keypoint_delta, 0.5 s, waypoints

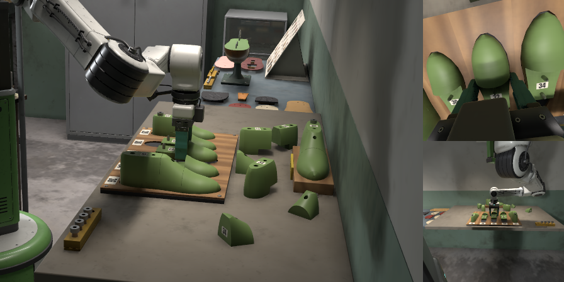R -43 530 1566, 0 100 1, -10 1 -99, 64. Base. Camera 566, 2 31 95, 100 -5 0

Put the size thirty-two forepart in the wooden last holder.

R500509500503499515499499484 B500500500
